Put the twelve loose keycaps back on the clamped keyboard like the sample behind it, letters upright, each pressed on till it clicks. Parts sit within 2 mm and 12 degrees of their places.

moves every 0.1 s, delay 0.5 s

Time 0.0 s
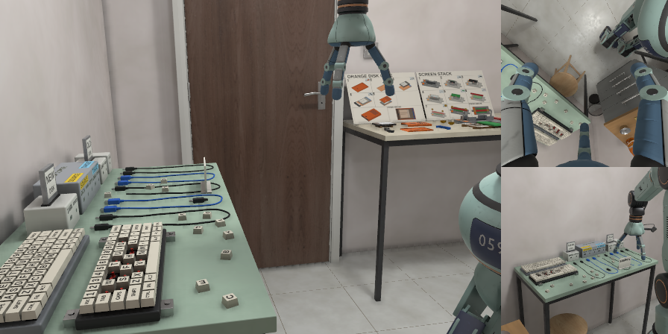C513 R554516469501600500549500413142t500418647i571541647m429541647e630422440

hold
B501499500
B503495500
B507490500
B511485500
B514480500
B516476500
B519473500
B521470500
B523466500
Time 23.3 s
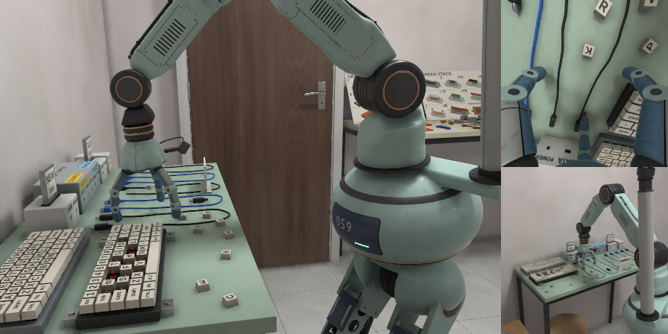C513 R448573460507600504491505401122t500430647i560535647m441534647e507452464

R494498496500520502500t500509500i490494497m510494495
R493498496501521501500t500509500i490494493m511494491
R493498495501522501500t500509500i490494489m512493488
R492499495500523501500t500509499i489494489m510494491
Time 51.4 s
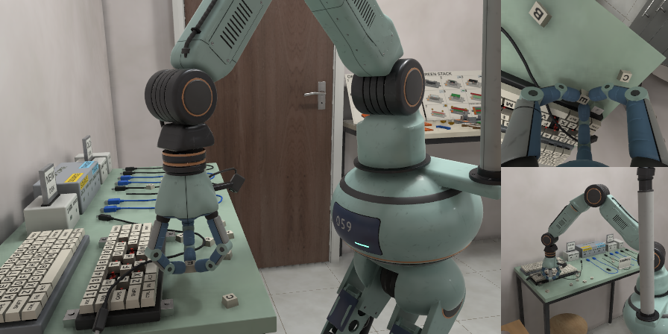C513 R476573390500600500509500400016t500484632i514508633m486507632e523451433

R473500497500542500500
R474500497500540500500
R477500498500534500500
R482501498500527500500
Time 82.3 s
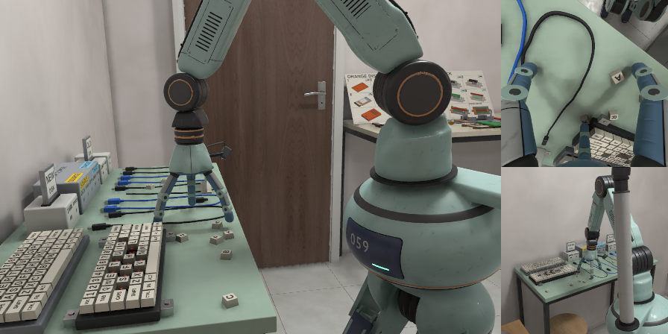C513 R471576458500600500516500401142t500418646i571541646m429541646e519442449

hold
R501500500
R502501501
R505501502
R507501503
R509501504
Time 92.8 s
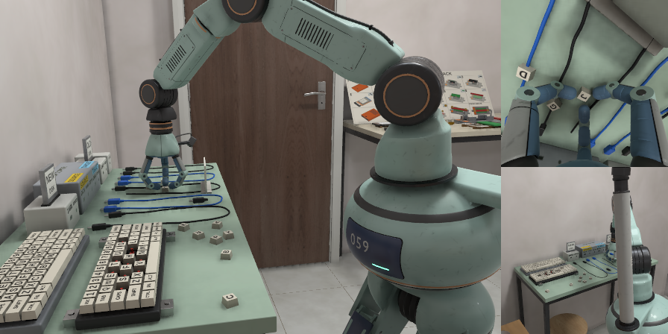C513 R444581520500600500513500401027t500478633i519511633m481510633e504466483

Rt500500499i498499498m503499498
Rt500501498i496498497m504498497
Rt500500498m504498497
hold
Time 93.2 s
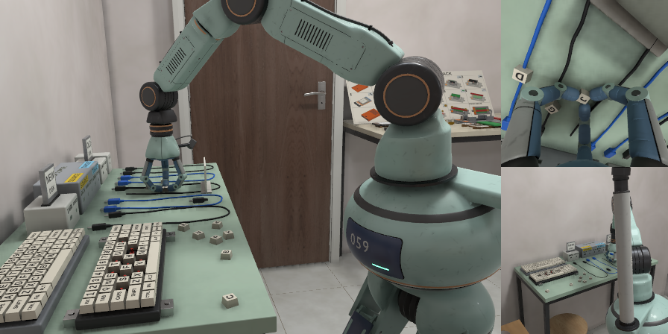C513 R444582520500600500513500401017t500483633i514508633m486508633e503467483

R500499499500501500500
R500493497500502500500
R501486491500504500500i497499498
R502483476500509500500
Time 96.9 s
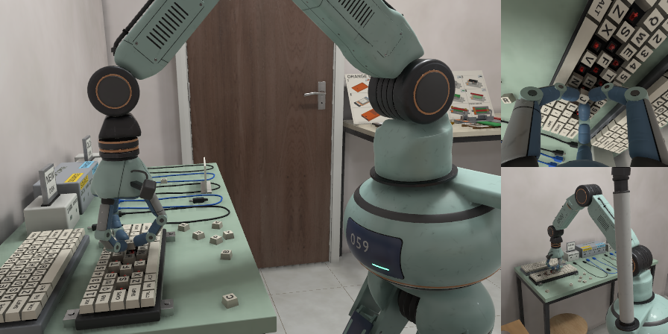C513 R450573408500600500401500483016t500483632i514508633m486507633e512452427

R500500500
hold
Ri501501500m498501500
Rm499501500
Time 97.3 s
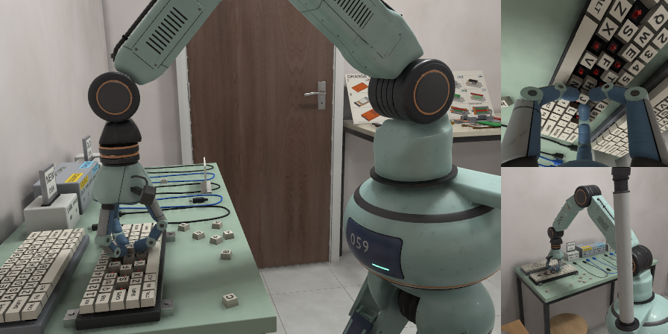C513 R450574408500600500401500483016t500483632i514507633m486508633e512453427

hold
hold
R501498500t500505500i495498500m505498500
R503496500
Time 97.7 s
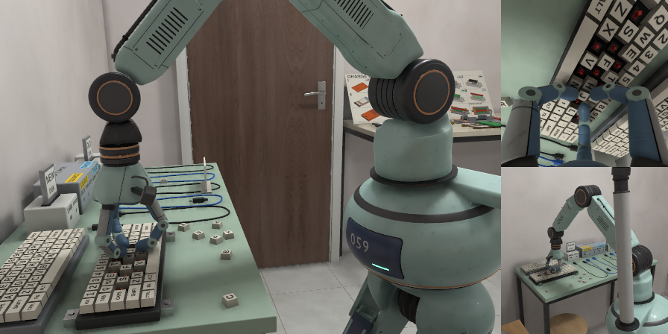C513 R450575408500600500401500483020t500481632i515508633m485509633e512453427

Rt500505500i495497500m505497500
Rt500504500i495497500m504497500
Rt500504500i495497500m504497500
Rt500504501i495497500m505497500
Rt500504500i495497499m505497499
R500502500t500505500m505497500
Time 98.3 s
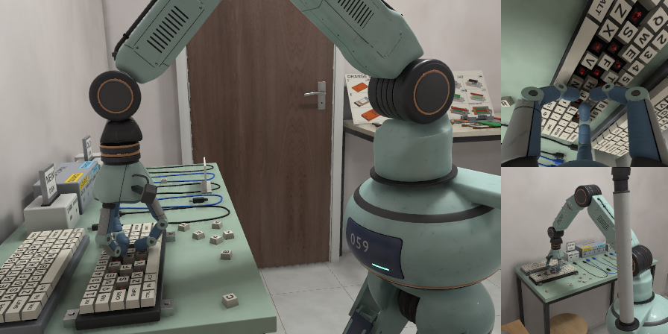C513 R451574408500600500401500483015t500485632i513508633m487508633e512452427

R500505500t500503499i499499499m502499499
R500507500t500503498i496498497m504498497
R500510500t500506495i491495493m509495493
R500514500t500514489i481489483m519489483
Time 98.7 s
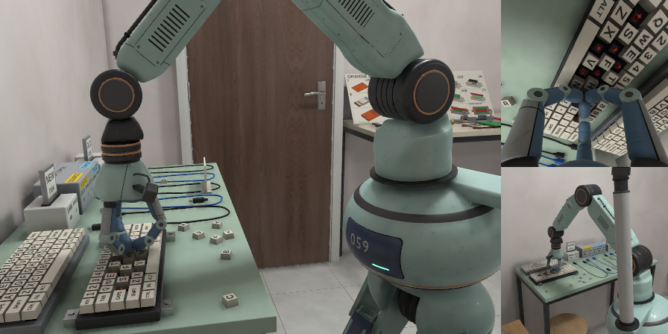C513 R451574408500600500401500483003t500490633i508505633m492505633e512452427

R500516500t500521483i474485472m526485472
R500517501t500520484i474485472m525486473
R501517501
Ri474485473
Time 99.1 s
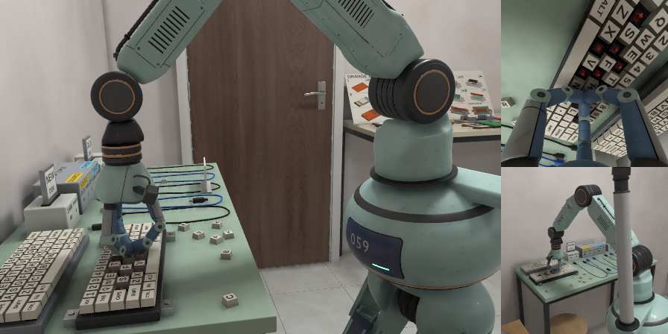C513 R451574408500600500401499483000t500492633i507504633m493504633e512453427

hold
hold
R501509501t500517487i477487477m523488478
R501501502501497498500t500505495i490494490m510495490
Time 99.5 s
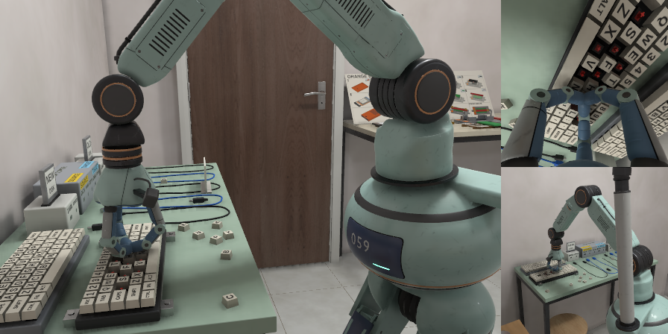C513 R451575408499600499401499483000t500494630i506503630m494503630e511453427

R505492507501487499500t500490501i506504500m494504500
R509484513500476500500t500485502i513508502m487508502
R513485518500465500500
R516494521500459500500i509505502
R516499522500456500500
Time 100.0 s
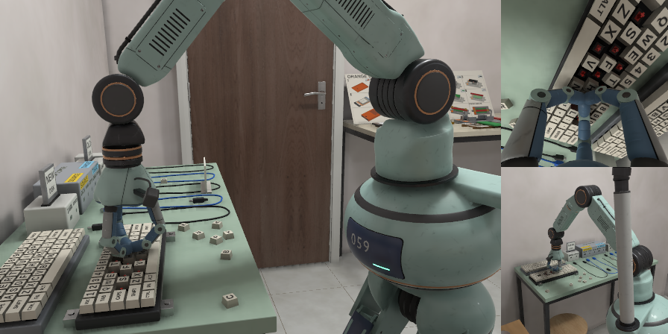C513 R451575408499600500402499483000t500494631i505503631m494503631e512453427

R516500522501455500500
R516501523501455501500
R516502523500455500500
R517503523501454500500
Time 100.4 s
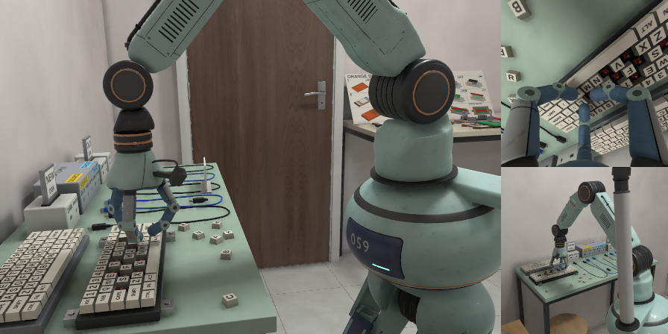C513 R456570414500600500416500445023t500480632i516510632m484509632e515448430

R516505522501454500500
R516506522501456500500
R515507521500457500500
R514506519500462500500
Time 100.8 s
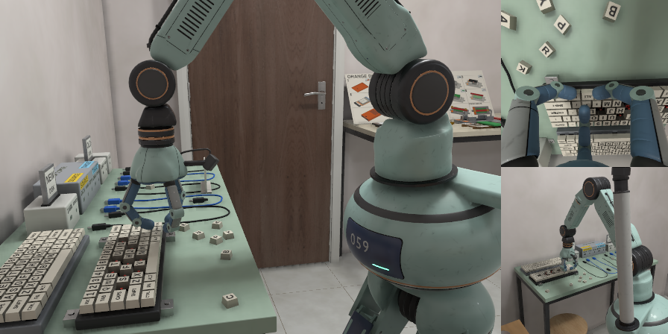C513 R463571423500600500468499405027t500479633i519511633m482511633e519443434

R512506515501469500500
R508505511501479500500
R504503507500487500500
R502502503500493500500
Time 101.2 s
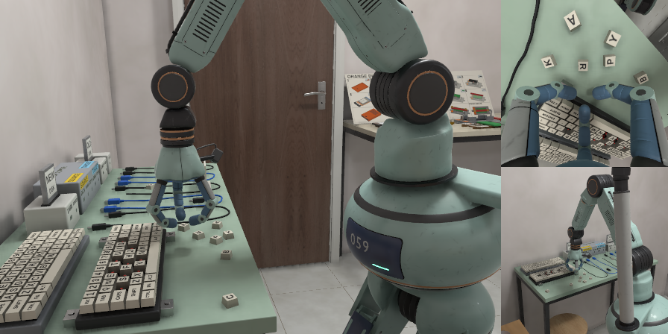C513 R470573433500600500534500406027t500479633i519511633m482511633e522441438

hold
R500500500
hold
hold
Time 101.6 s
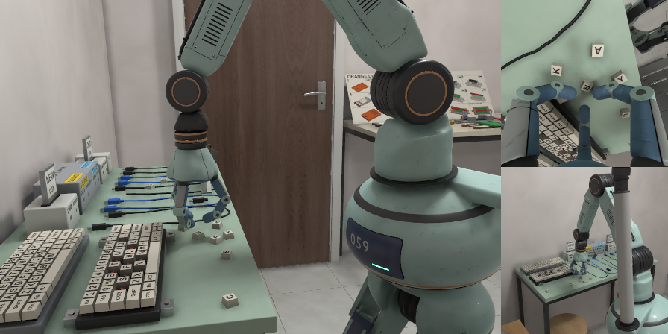C513 R475575439500600500568500427027t500479633i519511633m482511633e523440440

R501505499
R503511498
R503513498
R501511499
R500508500
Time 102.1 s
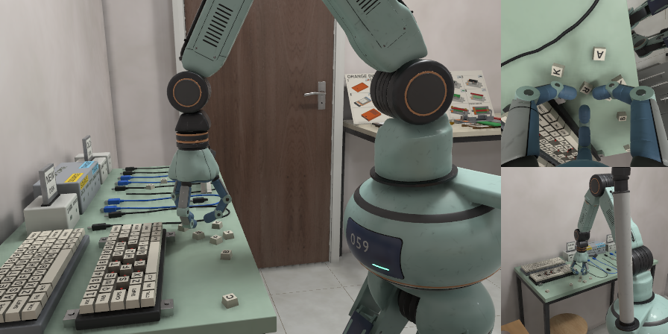C513 R475575439500600500571500430027t500479633i519511633m482511633e523440441

R500506500t500505500i496497500m504497500
R500504500
Rt500505500i496498500m505497500
Rt500504500i495498500m505498500
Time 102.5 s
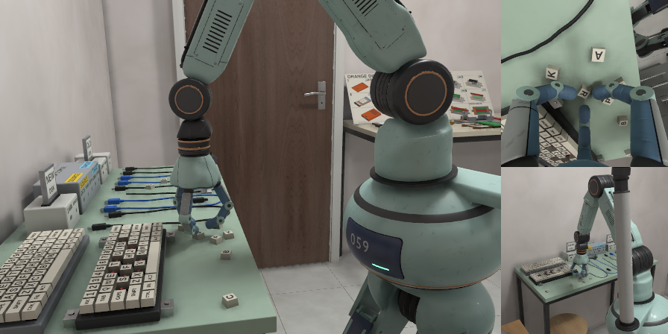C513 R476579439500600500571500430027t500479633i519511633m482511633e520441440

Rt500504500i495498500m505498500
Rt500500499i498499498m502499498
R500501500t500500498i497498496m504498496
hold
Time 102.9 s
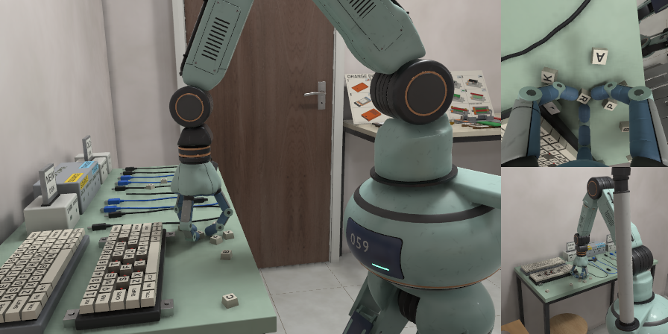C513 R476581439500600500571500430020t500482633i516509633m484509633e518443440

Ri497499498m503499498
R500499500500501500500
R499493498500503500500
R497486494500508500500
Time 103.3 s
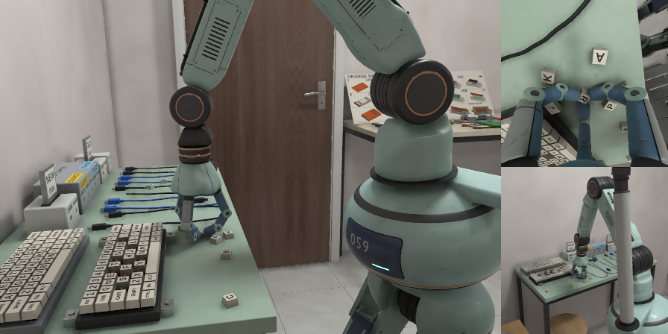C513 R476581439500600500571500430016t500484633i514508633m486508633e518443440

R492483486500519500500
R488484478500529500500
R485485472500537500500t500501500
R483487469499541500500
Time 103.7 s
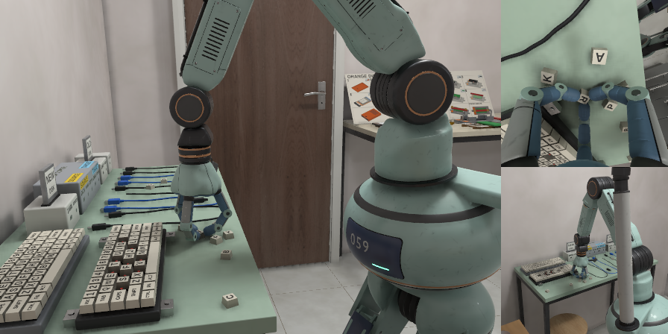C513 R476581438500600500570500429016t500484632i515507632m486507632e518443440

R482489468499543499500
R482492468499543499500
R482496468500544500500
R483498467500544500500
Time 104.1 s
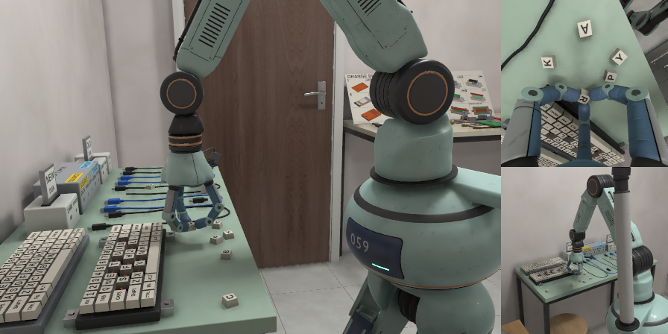C513 R472574432500600500544500410016t500484632i515507632m486507632e522441438

R482498467499544500500
R482499468499543500500
R483500469499542500500
R484501470499541500500
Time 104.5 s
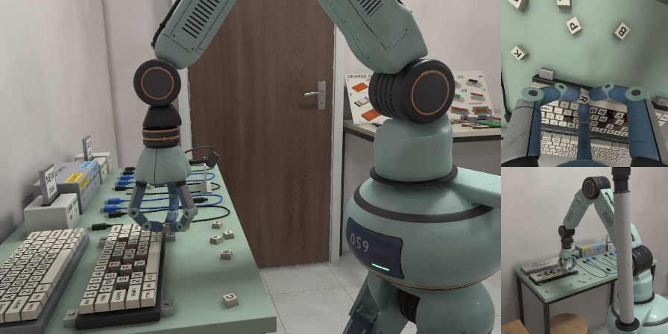C513 R464570418500600500482500402016t500484632i515508632m486507632e521443433

R486502474499536500500m503498498
R488502479500529500500
R492503485500521500500
R495503491499513500500
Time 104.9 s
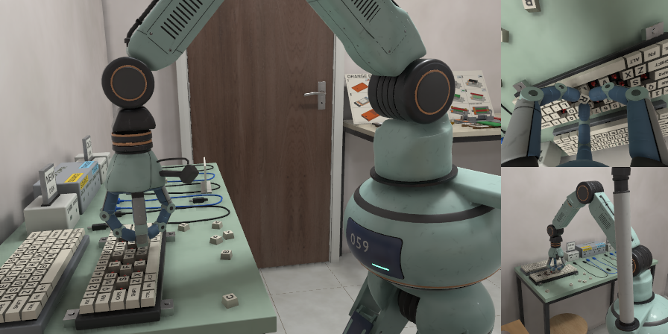C513 R456569404500600500426501432016t500484632i515508632m486507632e517448427

R498502496499506500500
hold
hold
hold
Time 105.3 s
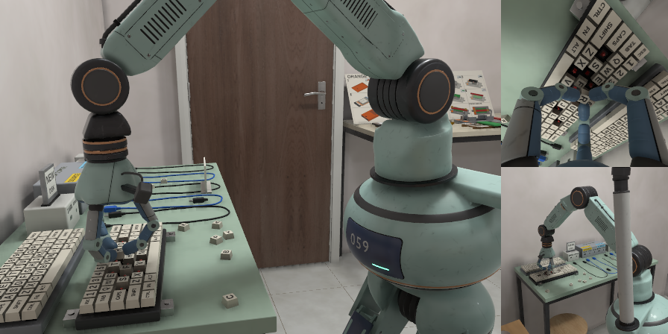C513 R449570394500600501403501476016t500484632i514508632m486507632e513454421

hold
R499503500
R498506500500499501500
R499508500
R500508500
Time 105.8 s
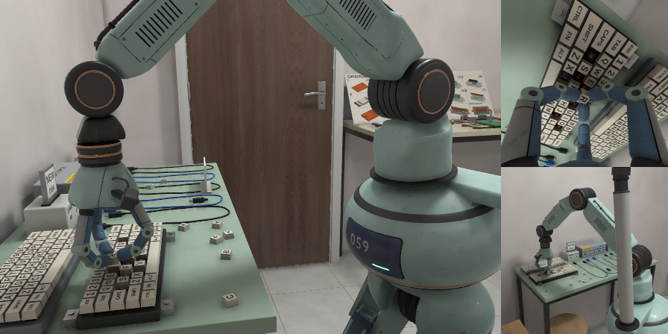C513 R449571392500600500401500484016t500484632i514508632m486507632e512456420

R500506500
R500503500i498499499m502499499
R500501500t500501500i499500500m501500500
Rt500499500i501501500m499501500
Rt500497500i502501500m498501500
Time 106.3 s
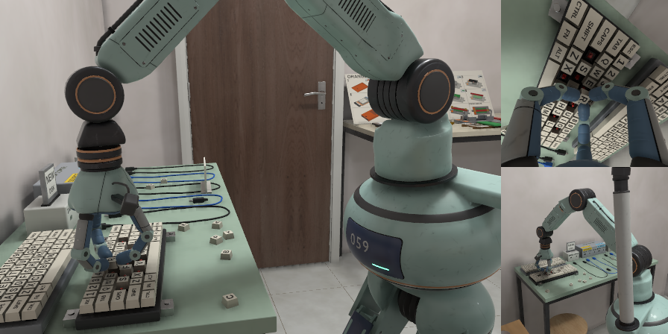C513 R448573392500600500401500483016t500484632i514508632m486507632e511457420

hold
Rt500499500
Rm499501500
Ri500501500
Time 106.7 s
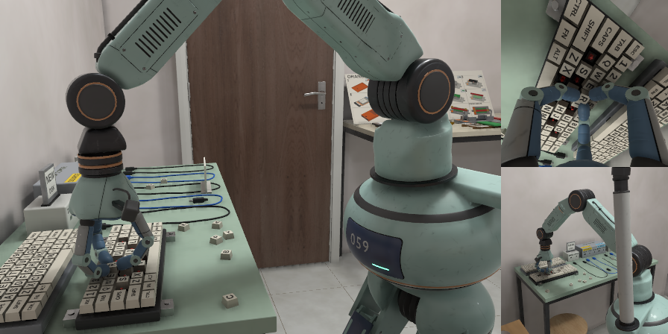C513 R448575392499600500401499483016t500484632i515508632m486507633e511458420

hold
Rt500499500
Rm500501500
hold
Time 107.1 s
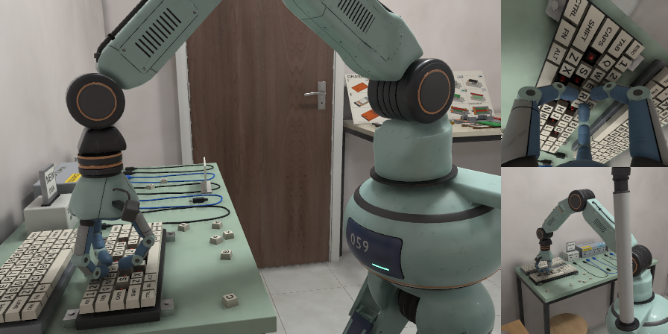C513 R448575392499600500401499483021t500482632i516509632m484509633e511458420

hold
R501498500t500505500i496498500m504497500
R502496500
Ri496498500m504497500
Rt500504500i496497500m505498500
Rt500504500i496497500m505498500
Rt500504500i496497500m505498500
R500501500t500504500i496498500m505497500
R500502500t500504501i496498500m505497500
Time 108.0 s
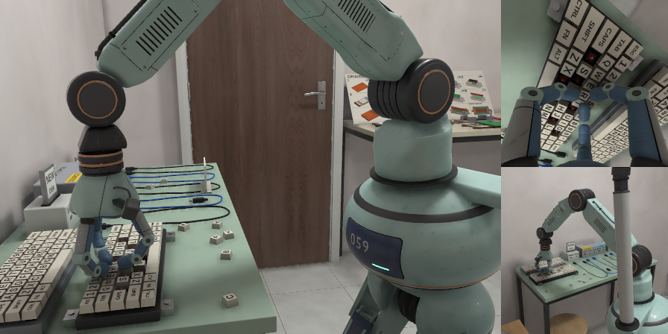C513 R448574392499600500401499483016t500484632i514508633m486508633e511457420

R500504500t500504501i495498500
R500507500t500503500i498499500m501499499
R500511500t500506496i492496494m508495494
R500515500t500513489i482490483m518489483
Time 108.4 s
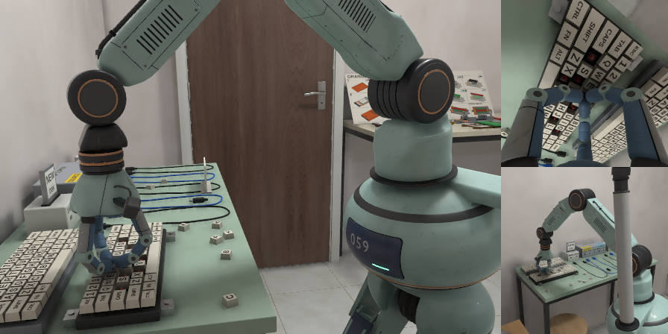C513 R449574392499600500401499483005t500489632i509505633m492505633e511457420

R500517500t500520482i474485472m526485471
R500518500t500520483i474486472m526485471
Rt500519485i475486474m526485473
hold
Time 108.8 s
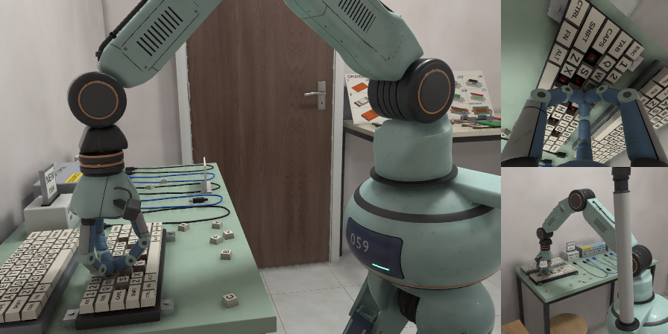C513 R448574392499600500401499483000t500492633i507504634m494504634e511457420

R500517500501500498500
hold
hold
R501509500m525485474
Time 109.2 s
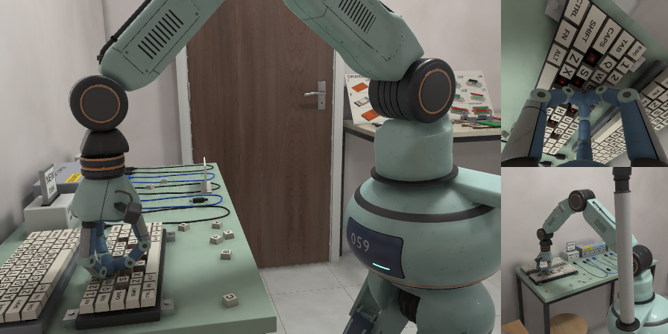C513 R448575392498600499401498483000t500494630i506503630m495503630e510458419

R503501500501499499500t500511491i482490483m518489483
R516491496500496499500t500497499i498499496m501499496
R532483492500493500500t500486503i511507501m488506501
R547484488500491500500t500485504i512508502m487508502
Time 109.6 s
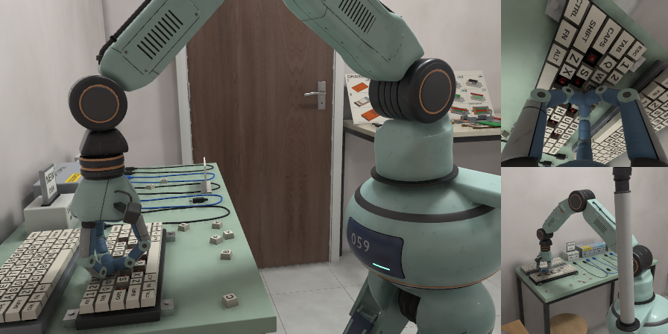C513 R448575392499600500401499483000t500494630i506503631m495503630e510458419

R556494486500489500500t500489503
R558503485500488500500
R557507485500488499500t500499499
R549509488500490499500
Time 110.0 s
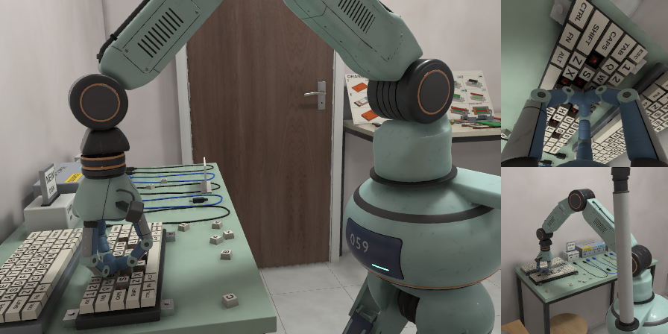C513 R451574391500600500402500481000t500493630i506503631m495503631e512456419

R539510490500492499500m499500500
R527508493500494499500
R517506496500496499500
R508503498
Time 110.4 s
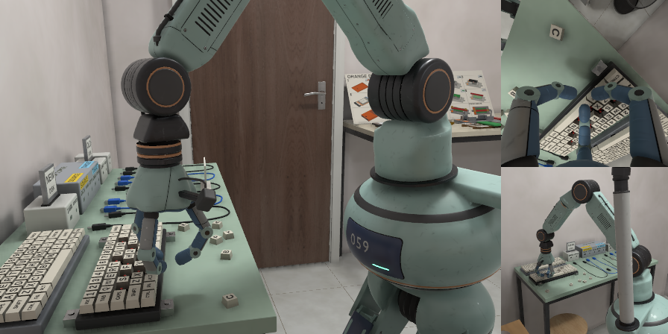C513 R473571385499600500406499466025t500479633i517510633m483510633e525445418

hold
hold
hold
hold
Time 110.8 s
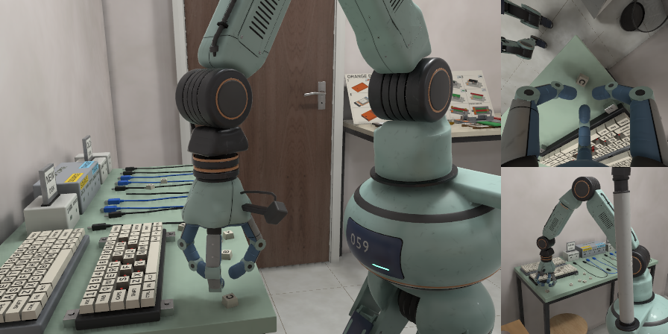C513 R491574380500600500411500454026t500479633i518511633m482511633e531442415

R500506500
R499511499
R499513499
R500511500
R500509500
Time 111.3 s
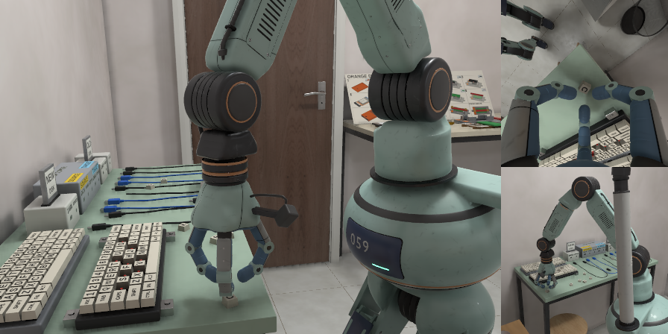C513 R493575380500600500412500453026t500479633i518511633m482511633e531442414

R500506500t500505500i496497500m505497500
R500504500
Rt500505500i495497500
R500501500t500504500i495497500m505497500
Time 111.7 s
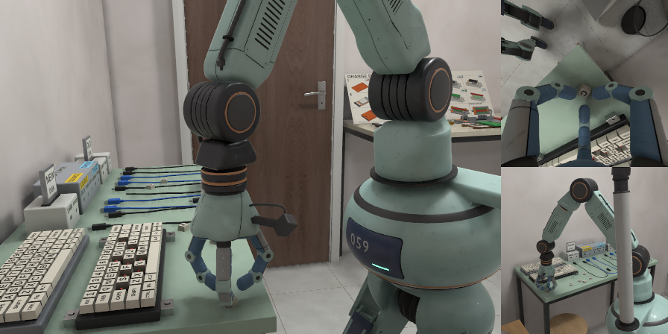C513 R492579380500600500412500453026t500479633i518511633m482511633e529445413

Rt500499500i499500499m501500499
Rt500501498i497498497m504498497
hold
hold
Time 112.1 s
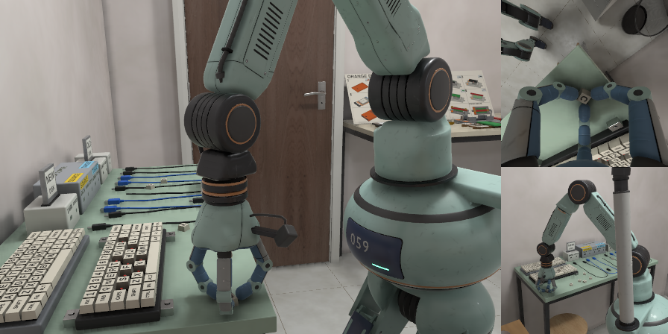C513 R492582380500600500412500453020t500482633i516509633m485509633e528446412

Ri497499498
R499499500
R497493501
R491485503500502500500m503499498
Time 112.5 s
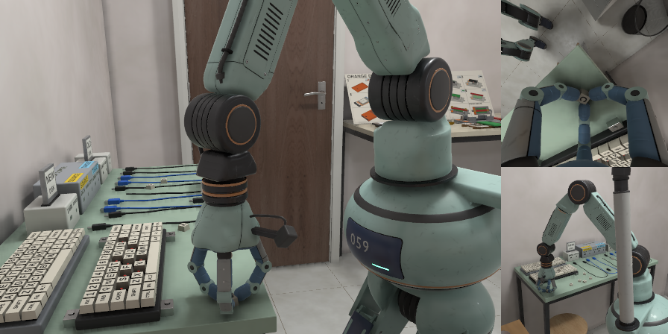C513 R492582380500600500412500453017t500483633i514508633m486508633e528446411

R476481508500507500500
R461480513500511500500
R450482517500513500500
R447485518500514500500
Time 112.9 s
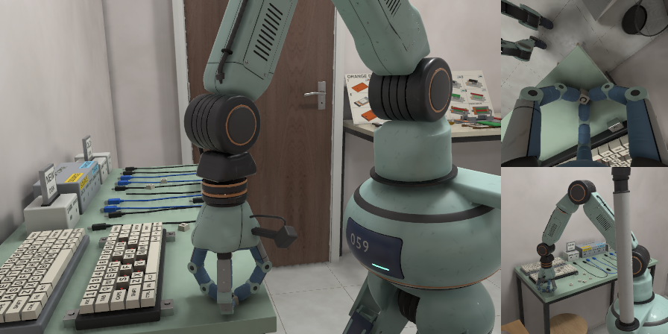C513 R492582380500600500412500453016t500484632i514507632m486508632e528446411

R451492517501513500500
R459497514501511501500
R472501510500507501500
R483502506500504501500
